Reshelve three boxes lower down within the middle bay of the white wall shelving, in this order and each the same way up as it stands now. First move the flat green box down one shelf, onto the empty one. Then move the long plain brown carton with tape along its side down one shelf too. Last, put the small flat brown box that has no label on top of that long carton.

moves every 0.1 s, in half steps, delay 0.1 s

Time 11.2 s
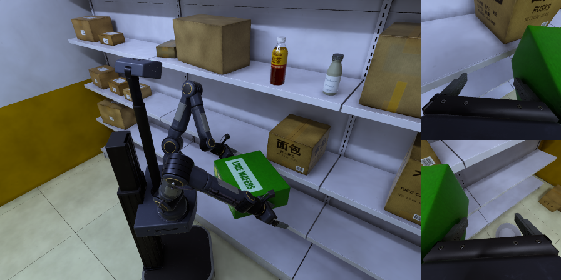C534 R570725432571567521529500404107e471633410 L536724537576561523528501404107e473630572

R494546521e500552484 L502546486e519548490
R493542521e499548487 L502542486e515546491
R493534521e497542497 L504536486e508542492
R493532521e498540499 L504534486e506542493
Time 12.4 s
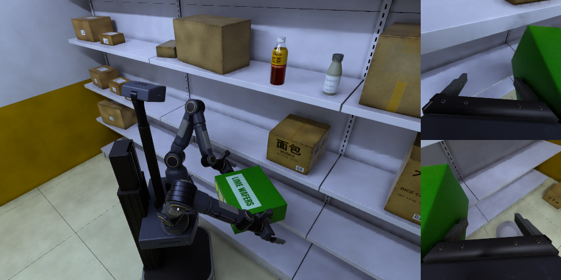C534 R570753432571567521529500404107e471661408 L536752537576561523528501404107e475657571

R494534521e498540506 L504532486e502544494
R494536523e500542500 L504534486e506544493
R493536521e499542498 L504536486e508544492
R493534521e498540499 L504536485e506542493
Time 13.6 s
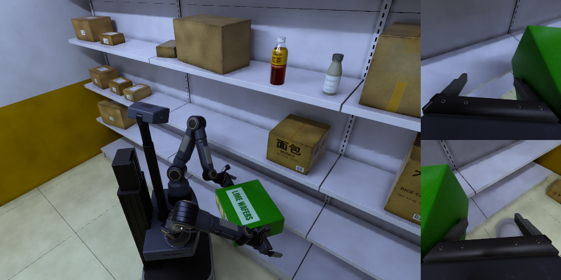C534 R570779432571567521529500404106e471688408 L536779537576561523528501404107e475683571

R493532521e498540501 L504534485e506542493
R493532521e498540501 L504532485e506542493
R493534521e497540503 L504532485e504542493
R494534521e499540502 L504534486e504544493
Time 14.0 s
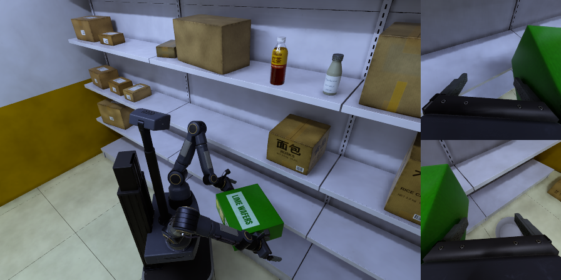C534 R570788432571567521529500404106e471696408 L536787537576561523528501404107e475692571

R494534521e498540501 L504534486e506542493
R494536521e498540501 L504536486e508544494
R493536521e498540501 L504534485e508544494
R493536521e498542499 L504534485e508544494
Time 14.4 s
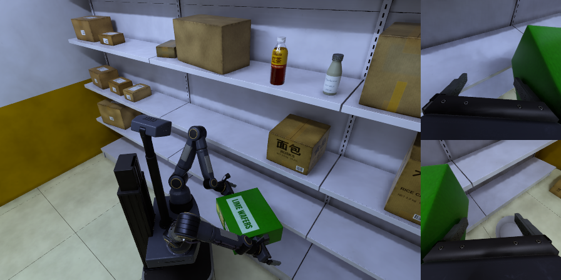C534 R570797432571567521529500404107e471705408 L536796537576561523528501404107e474701571

R494532521e497538503 L504532485e504540493
R494524521e495532513 L504526486e497538495
R494518521e493524519 L504518486e493534496
R493510521e495516513 L504510486e499524496
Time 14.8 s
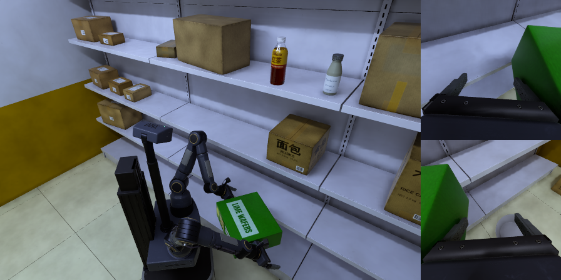C534 R570805432571567521529500404107e471713409 L536804537576561523528501404107e474709571

R493504521e497508505 L504502485e506514493
hold
R494494521
hold
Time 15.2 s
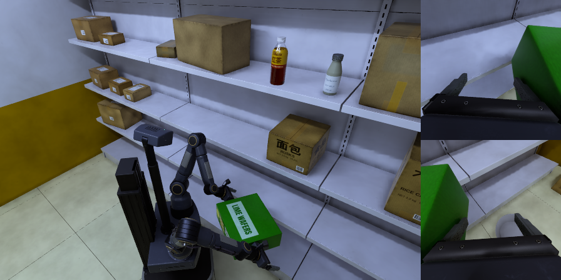C534 R570807432571567521529500404106e470716410 L536807537576561523528501404107e473713572

hold
R503506528502492499500 L488508482498490499500
R512520540502486499500 L474520487498484499500
R521524572500486500500 L487522519499486502500
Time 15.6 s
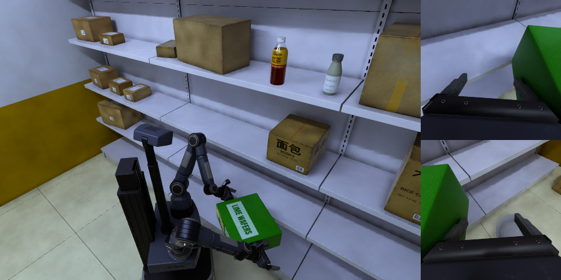C534 R571808432571567523531500405106e472716409 L535808537576560524530501405107e474713571

R526514608500490500500 L507516562498490501500
R525504626 L525508587
R522500630502500499500 L533502595
R519496627 L539498595
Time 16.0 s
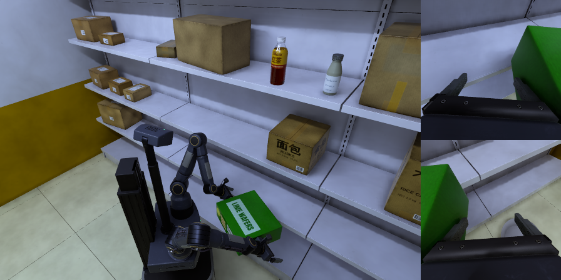C534 R577813448569567527537499407107e483722409 L534813550574561529536500407107e473714575

R517494626 L540496593500500500500
R518494631 L537496596
R518496631 L527496594500496500500
R517496635502494501500 L519496594500494500500
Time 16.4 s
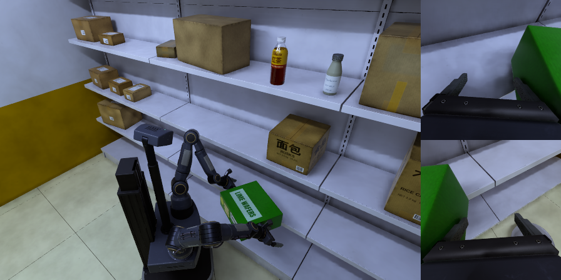C534 R583814470570567526536499407107e495726415 L541813572574561528535500406107e463713584

R517494635502492501500 L512496590500492500500
R515496632501490498500 L503496585500490500500
R513498632501488498500 L495496581500488500500
R513496634502486501500 L486498577500484500500
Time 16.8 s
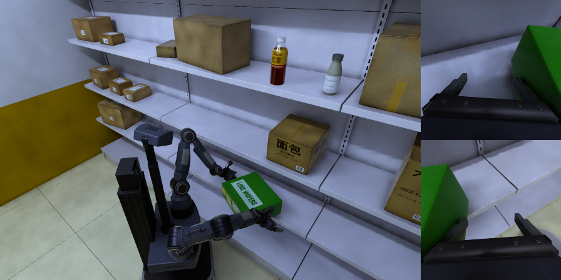C534 R589815493569567529540499408107e506731427 L543814594573561531539500408107e457713587

R513494634502484501500e544536567 L477498571500482500500
R510496637502480499500 L470498569500480500500
R508496636502478499500 L465498563500478500500
R505496638502476499500 L460498560500476500500
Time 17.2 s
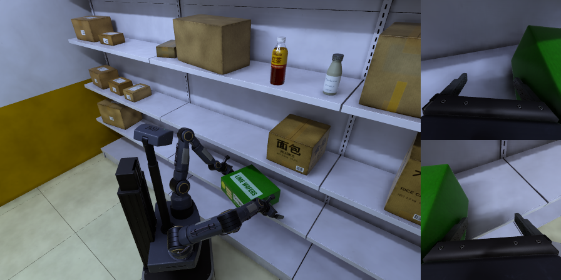C534 R594815517565567537550500413107e516739440 L537814612569561539550500413107e453713589

R503496637502476499500 L457498555500476500500
R500496634502476499500 L456500549500476500500
R498494628502478499500 L460500543500478500500
R496494619502480499500 L465498538499480502500
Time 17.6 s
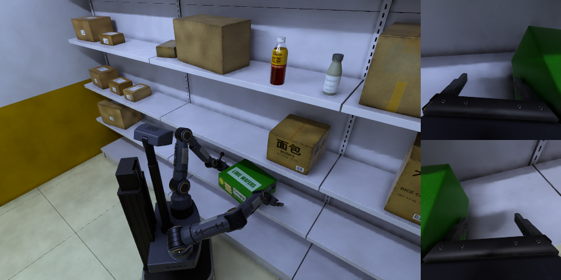C534 R598817541557567547563500423106e524751452 L527815626562561550563500422107e450713589

R494496610502482499500 L471500534499482502500
R491498597502484499500 L477504525499484502500
R487504588503486497500 L482508522499484502500
R486512569503490497500 L491516512500488500500
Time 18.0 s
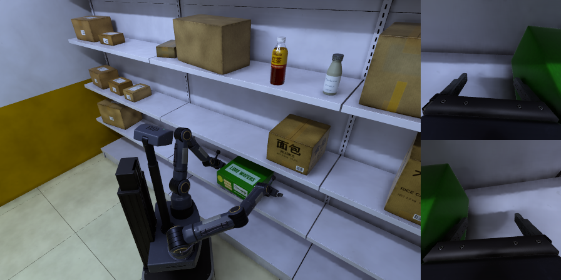C534 R601818561550568554573500432107e527765465 L519817635555561558572500431107e449713590

R484520552502494499500 L497524503
R483524535 L503526497498496501500
R481520524502498499500 L508520492
R481508516 L509510488
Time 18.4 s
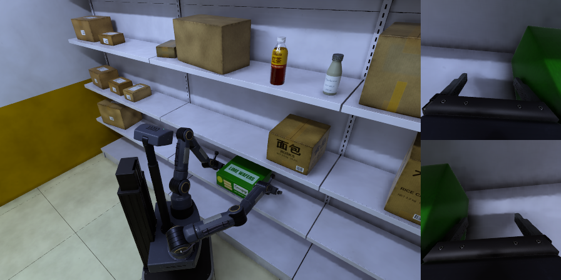C534 R601823569548567556576500435106e527773473 L516822639552560561576500435107e452716594

hold
L509506488
hold
R484504512 L507504489
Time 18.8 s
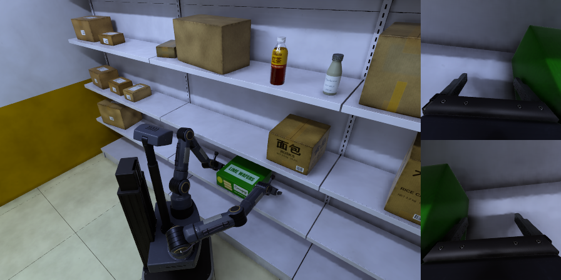C534 R601823569548566557576501435107e527773473 L516822639552560560576498436107e452716595

R492500498 L488500497
R501492480 L468492502503500505500
R502476461499500496500 L454476501505496503500
R501458449502502494500 L450456495508492502500
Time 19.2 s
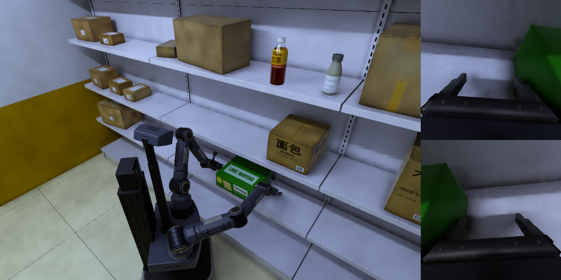C534 R601823566548567557577501436110e527773471 L512822639552561560576499435110e450716594

R486444449503502495500 L453440484508488502500
R472436449503504495500 L458428472508484502500
R459424450503504495500 L458418462510482501500
R453422451505504495500 L460414456512480501500
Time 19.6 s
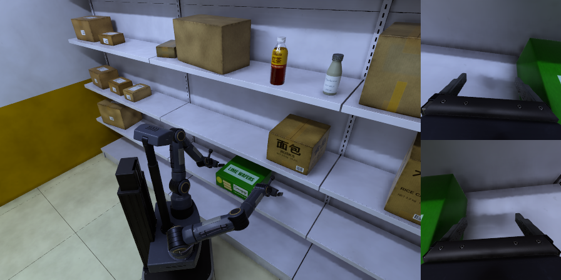C534 R598811556552563558575499434110e527761458 L502809635545558568582503443110e440709582

R451418452505504495500 L459410452512480501500
R447414451505506495500 L457406450512480501500
R443410456506506493500 L454406453512480501500
R440408460506504491500 L451402456510482501500
